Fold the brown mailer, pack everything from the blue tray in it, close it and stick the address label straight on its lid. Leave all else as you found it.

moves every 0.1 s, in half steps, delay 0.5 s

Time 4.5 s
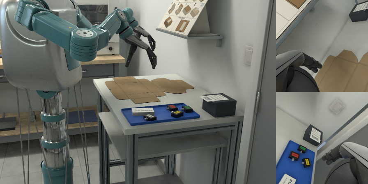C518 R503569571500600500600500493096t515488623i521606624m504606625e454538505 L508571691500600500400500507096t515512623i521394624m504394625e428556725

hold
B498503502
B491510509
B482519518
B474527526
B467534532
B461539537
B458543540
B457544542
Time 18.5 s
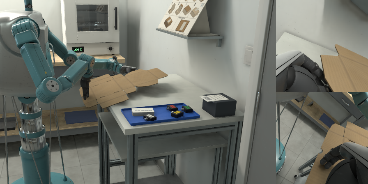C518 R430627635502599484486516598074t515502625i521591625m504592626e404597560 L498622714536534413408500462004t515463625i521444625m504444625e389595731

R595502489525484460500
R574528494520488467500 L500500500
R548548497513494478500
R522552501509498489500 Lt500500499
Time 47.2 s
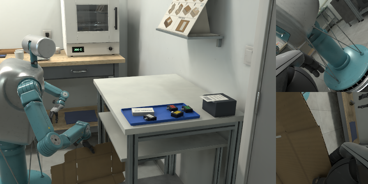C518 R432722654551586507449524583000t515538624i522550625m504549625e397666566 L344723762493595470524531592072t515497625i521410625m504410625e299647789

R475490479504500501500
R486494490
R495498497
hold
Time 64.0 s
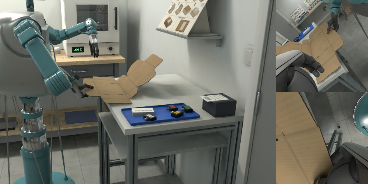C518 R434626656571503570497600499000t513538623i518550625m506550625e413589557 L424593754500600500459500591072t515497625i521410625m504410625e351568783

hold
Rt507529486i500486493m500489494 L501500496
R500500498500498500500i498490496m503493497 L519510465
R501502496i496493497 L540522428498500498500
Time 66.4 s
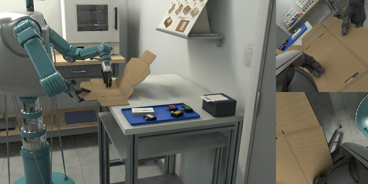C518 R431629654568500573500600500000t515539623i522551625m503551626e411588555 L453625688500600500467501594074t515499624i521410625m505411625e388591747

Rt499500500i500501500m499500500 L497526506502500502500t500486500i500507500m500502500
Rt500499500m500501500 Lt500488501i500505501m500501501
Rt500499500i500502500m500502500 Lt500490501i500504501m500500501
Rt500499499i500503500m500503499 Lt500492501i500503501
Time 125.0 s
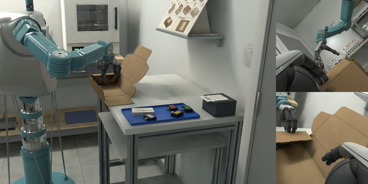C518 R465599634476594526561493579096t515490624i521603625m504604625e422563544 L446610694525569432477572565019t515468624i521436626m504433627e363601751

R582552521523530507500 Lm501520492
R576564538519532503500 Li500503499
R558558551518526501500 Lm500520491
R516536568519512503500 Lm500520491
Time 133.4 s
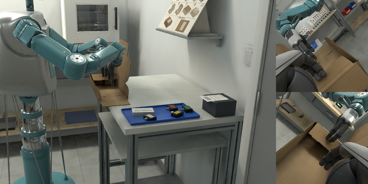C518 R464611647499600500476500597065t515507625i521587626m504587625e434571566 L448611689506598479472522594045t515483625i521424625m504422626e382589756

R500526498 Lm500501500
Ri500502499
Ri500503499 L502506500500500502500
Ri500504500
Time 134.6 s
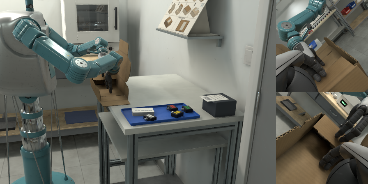C518 R460625660500600501475499597066t516505624i521585625m504587625e434578576 L447611689506598480472521594045t515483625i521424625m504424625e382589756

Rm500502501 L503532508522494481500t500493499
L505536505528494480500
Ri500505499 L506538503529494480500t500496499i499505499m500503499
Rt499503500 L506538501531496477500
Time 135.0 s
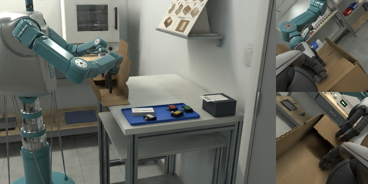C518 R460625660500600501475499597066t515506624i521586625m504587625e434578576 L448611690509597477472525593037t515479625i521429626m504426626e380590757

Rt499504501 L506538499531498475500t500497500
Ri500497501m499503502 L506534501525498476500t500497500i500505500m500502500
L504522501516498482500t500496500i500505499
Ri500496501 L503512504t501495499i500507499m500503500
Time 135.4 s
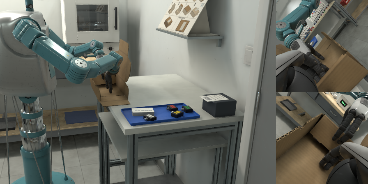C518 R460625660500600501475499597067t515506624i521587626m504587625e434578576 L448616691523597488472519594029t515474623i522430625m504430625e376591758

Rt499503500i500499500m500502501 Lt501494499i500508499m500503500
Rt500506500i500497500m500499500 L503508506t501494498i500508498m500503499
Rt500511500i500494500m500498500 Lt501493498i500509498m500503499
Rt500514500i500491500m500496500 L503508508502500500500t501492498i500510498m500504499
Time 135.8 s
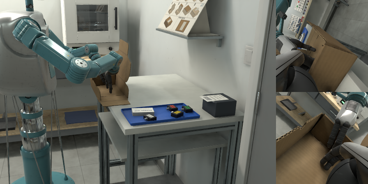C518 R460625660501600501475500597069t515505624i521591625m504587625e434578576 L450623691540591508471504596024t515471623i521431625m504432624e373594756

Rt500513500i500492500m500497500 L501508510502500498500t501491498
Rt500512500i500493500 Lt501490497i499511497
Rt500510500i500495500m500498500 L501508510504498499500t501490497i499512497m501505499
Rt500508500i500496500m500499500 L503508510504498497500t501489496i499513496m501505498
Rt500506500i500497500m500500501 L504508512504500497500m501506498
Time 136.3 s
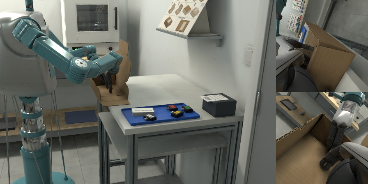C518 R460625660501600501475500597068t515505624i521589625m504586625e434578576 L450623691544589511471503596021t516469623i521433625m504434625e372595756

Rt500505500i500498500 L504508512504500497500t501488496i500514496
Rt500504500m500501500 L503506510506498497500t501488496m500506498
Ri500499500 Lt501487496i500514496
Rt500503500 L503506510504500499500t501487496i499515496m500506498
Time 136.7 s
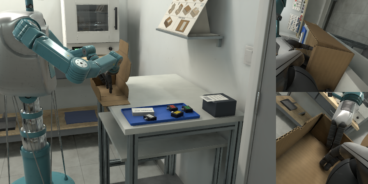C518 R460625660501600500475500597066t515505624i521588625m504585625e434578576 L450623691546588512471503596020t516468623i521432625m504434625e371595756

L502504512504500497500t501486495m500507498
Rm500501501 L502504512504498497500t501486494i499516495m500507497
L503504510504498497500t501486494
L503502508504500497500t501483494i500518495m500509497
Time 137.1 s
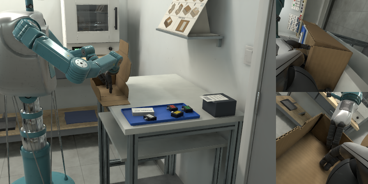C518 R460625660501600501475500597067t516505624i521588625m504585625e434578576 L450623692549586513471502596017t516466622i521433625m504434625e370595756

Rt499502501 L503502508504500497500
L503500506504500497500t502483494i499516495m500508498
L503500504502500498500t501483493i499515495m500508498
Li499516494m501509497
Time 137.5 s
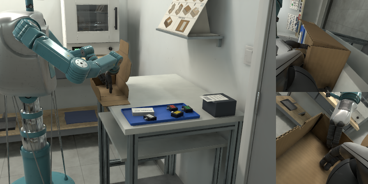C518 R460625660501600501475500597067t516505624i521588625m504585624e434578576 L449623692550585515471501596011t516463621i521437624m504436624e369595757

Lt502482492i499517494
Lt502481492
Rt499503500
L503504506503498494500t501486494i500513495m500507497
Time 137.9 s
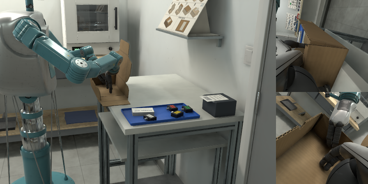C518 R460625660501600500475500597067t516505624i521587625m505585625e434578576 L449624693552584516471499596004t516460621i521441624m504440623e369595757

L501508504506498483500t500489496i500511496m500505498
L501514504509500477500t500492497i500509497
L501522504509500477500t500494498i500507497m500504498
L501528506507500481500t500495498i500506498m500504499
L499534506508502485500t501494498m500502499
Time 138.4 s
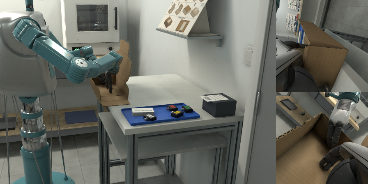C518 R460625660501600500475500597067t516505625i521587625m505585625e434578576 L449623693553583516471499596004t516460622i520442625m505441624e369595757

Rm500502501 L499538508t500494499m500501500
L499542508507502491500t500494499i500504499
L499542510t501494499
Rt500502500 Lt501494498
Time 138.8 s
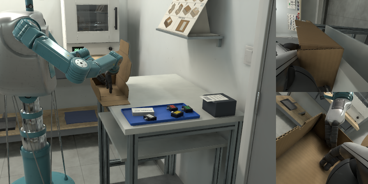C518 R460625660501600500475500597067t516505624i521588625m504585625e434578576 L449624693564574520470500596005t516461622i521442624m505441624e364598756

L499540510t501493498i499505499m500502500
hold
L499540510
L499540510506502487500
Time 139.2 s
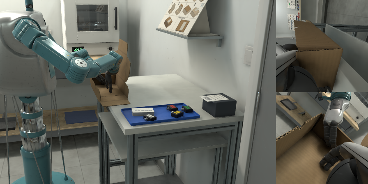C518 R460625660501600501475500597067t515505624i521588625m504585624e434578576 L449624692566572520471500596006t515463623i521443624m505442624e363598756

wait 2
L501524510507502489500t501496499i500502499m500501500
L501508508505502493500t501500500i501500500m500501500
L503494506500502500500t500501500i500499500m500499500
L503480506495502509500t500502500i500499500m500498500
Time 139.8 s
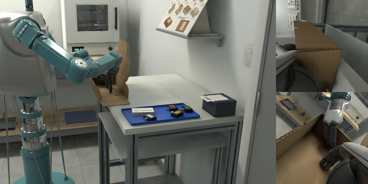C518 R460625660501600501475500597067t515505624i521588625m504585624e434578576 L449624692565573520470500596006t515464623i520444625m505443625e363598756

L505464505491500523500t500503500i499499499m500498499
L502456502487500536500t500504500i499499499m500498499
L502448500484498545500i499498499m500497499
L500442500483496549500
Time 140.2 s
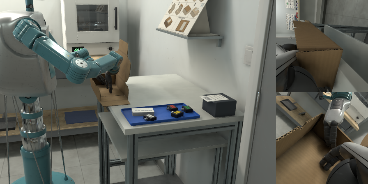C518 R460625660501600501475500597067t516505624i521588625m505585625e434578576 L449624692563574521471498596007t515464623i521442625m505442625e364598756

L501444504481492549500i500499500
L499452510478486545500t500501500
L497466525475478540500
L495480537472470534500t500502501i501499501
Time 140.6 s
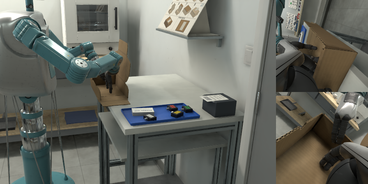C518 R460625660501600501475500597067t516505624i521588625m505585625e434578576 L448617693546587515471499596014t515467623i520439625m505438625e372594757

L494488543470466530500t500502501i501498501m500499501
L494490545472466530500t500502501
L494490547472464530500
L494490545472464530500t500501500
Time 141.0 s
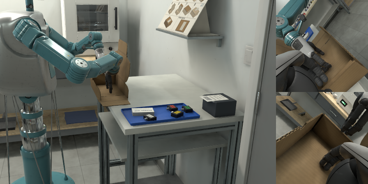C518 R460625660501600501475500597067t516505624i521588625m505585625e434578576 L446606694513599504463501593017t515468623i520437625m505436624e384587756

L496492545472464530500
L504492544472464528500
L524496539471462522500
L539500535470460516500
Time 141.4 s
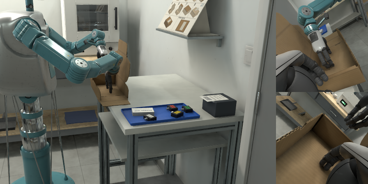C518 R460625660501600501475500597067t516505624i521588625m505585625e434578576 L444602702491598483440508580020t515471624i521435626m504435625e379587760

L547502532470458514500
L549502532472456514500
L549502530472456516500
L547502530472456514500
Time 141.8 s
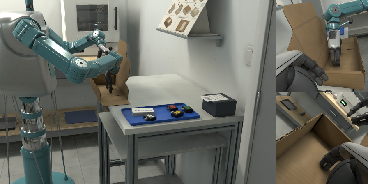C518 R460625660501600501475500597067t516505624i521588625m505585625e434578576 L443600711479589459419508558021t515471624i521435626m504435625e373587764

L547502530472458514500
L547504522474460514500
L559506486483474508500
L567508448
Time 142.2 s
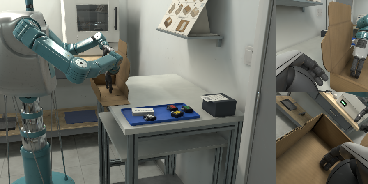C518 R460625660501600501475500597067t516505624i521588625m505585625e434578576 L454599717488572432403506524021t515471624i521435626m504435625e370590763

L572510425
L565510428
L518504453502500498500
L467496480503502494500
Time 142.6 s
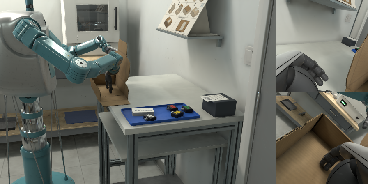C518 R460625660501600501475500597067t516504624i521587625m505585625e434578576 L465599720502558419400499497021t515471624i521435626m504435625e371593759

L441490496506504483500
L437486497509508475500
L438492488510510472500
L439498480510510472500
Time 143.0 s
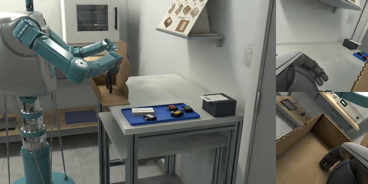C518 R460625660501600501475499597067t516505624i521588625m505585625e434578576 L476600706502558419400499497021t515471624i521435626m504435625e381592751

L442508474508508473500t501503501e432526493
L445514469508506473500t502505502
L460516457510504470500t502505501
L476516441513504466500t501501500
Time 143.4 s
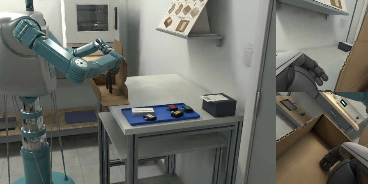C518 R460625660501600501475499597067t516504624i521587625m505585625e434578576 L464597705508562422401513501020t514470624i521435626m504435625e372596754

L497516434513504464500i501502499
L510514438509502466500t500499500
L511510462505500479500
L507504489501500496500
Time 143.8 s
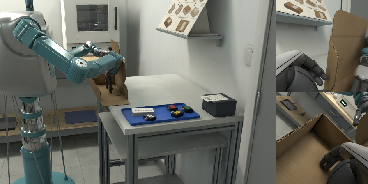C518 R460625660501600501475500597067t516504624i521587625m505585625e434578576 L452599700518565426406534507023t515472625i520432626m504435625e357601754

L500496526496502517500m500498500
L494492559491502534500
L497490577485500540500m499497500
L503488576485498538500m500499500
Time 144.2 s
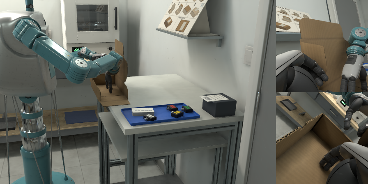C518 R460625660501600501475499597067t516504624i521587625m505585625e434578576 L451601688533564430417555511021t516472625i521436625m504436625e351606747

L507492550491498525500i500498501
L505496520m500501500
hold
Li500498500
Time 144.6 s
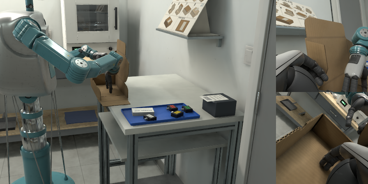C518 R460625660501600501475499597067t516504624i521587625m505585625e434578576 L450600695523565428410543510022t516472625i521436625m504435625e352604750

R501522494 L499500496502500502500t499502499i500495500m500498500
R505508489t499501501i500501501m499503501 L473490484517500506500t499508500i499488500m500492500e493496507
R510488482t499499501i500503501m500505501 L444478472534500509500t500513500i499481500m500487500e492488517
R516468468t499496500i500503500m500505500 L429472466540498513500t500517500i499476499m500484500
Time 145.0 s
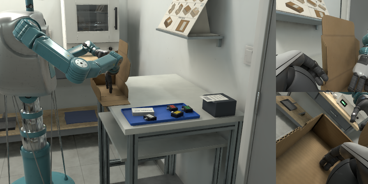C518 R460625660501600501475499597067t516504624i521587625m505585625e434578576 L450599704514564424405530507022t516472625i521436625m504434625e354600757

R520454453502502500500i500503500m500504500 L432474461542500514500t500515500i500481499m500485500
R523464432504504501500 L469488450546506510500i501494500m500491500
R525478420504506501500 L507502436547514508500i501503500
R526486414502508502500 L528506427549520507500
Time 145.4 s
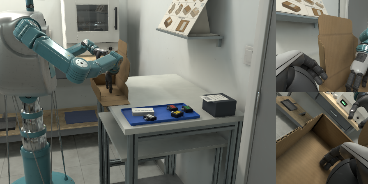C518 R460625660500600500475500597067t515506625i521589625m504587625e434578576 L446597702513571430404527509032t515476624i521428625m504430625e354599758

R526488414502508502500 L530510429549520507500i500503500
R527492417504508501500 L538520438539516505500
R527498421504508501500 L547532447528512500500
R528500423502506502500 L554542454520510499500
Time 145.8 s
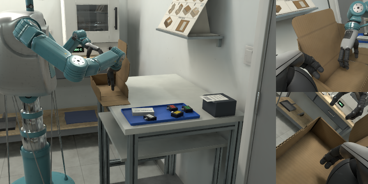C518 R464617648500600502477498597075t515502624i521592626m504592625e433574568 L436594693506590457403515518066t515492625i521409625m504414625e360596760

R530502425502506502500e483482468 L557546458516508498500
R534504429502508500500 L549556463512506498500
R541504434504510499500 L538564470508504497500
R550508440504512499500 L525574478504502497500
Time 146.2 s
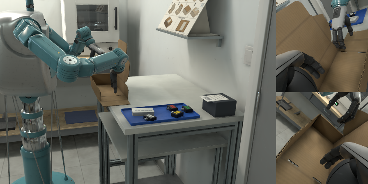C518 R471615628499600505483495598075t515502624i521592626m504592625e426570554 L444599679499599489406502534065t515493624i521413625m504414625e389591745

R560510451502512500500 L516578484
R568510482 L509566491
R570510512498504500500 L502548498
R558518536496512501500 L500536502
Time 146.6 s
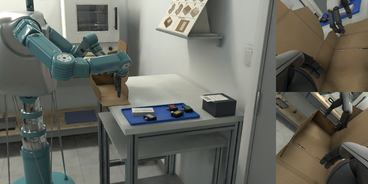C518 R477615614499600507488493599075t515502624i521592626m504592625e424568550 L454609672499600499408499538065t515493624i521413625m504414625e394590738

R537528547496520499500 L500530502
R502524554500516498500 L498526502
R469512553506508499500 L496526503m500498501
R448504530510502499500e465512454 Lt501498500m500497501
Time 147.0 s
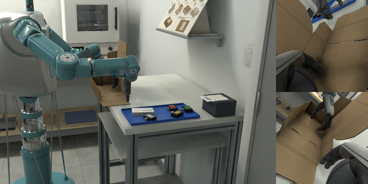C518 R490617607500600509495491599075t515502624i521592626m504592625e427568553 L457623669500600501408499539065t515493624i521413625m504414625e392594734

R440500504510500499500 Lt501497500
R437498497 Lm500496501
R436496505 Li500500501
R438496517 Lt501496501
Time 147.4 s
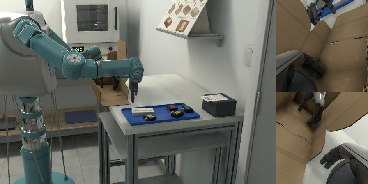C518 R494621617500600509505491599075t515502624i521592626m504592625e432570562 L457625669500600500408500539066t515495624i521413625m504415625e391595734

R441500528 Lm501495502
R449502539502502502500i501500499
R458504546500504502500 Lt502496501
R471504554500510502500
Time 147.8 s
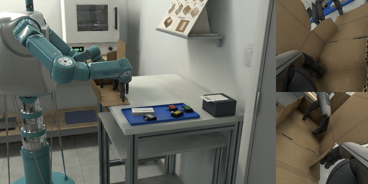C518 R481621619502599513506486599075t515502624i520592626m504592625e424572552 L457625669501600500408501539066t515495624i521413625m504415625e391595734

R484504561500514500500 Lm501495501
R505504562500516500500i500500501 Lt501497500i500498499m500497500
R520502558502514500500 Lt501495500i500501500m500501500
R519500536 Lt501491500i500504500m500503500
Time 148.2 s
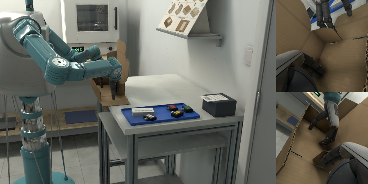C518 R469620626501599514507486599075t515502624i521591625m504592625e419571547 L457625669501600500408501539066t515494624i521413626m504414625e391595734

R510500511500502500500 Lt501489500i500505500
Lt501491500i500504500m500502500
Rm500501500 Lt501493500i500503500m500501500
Lt501494500i500501500
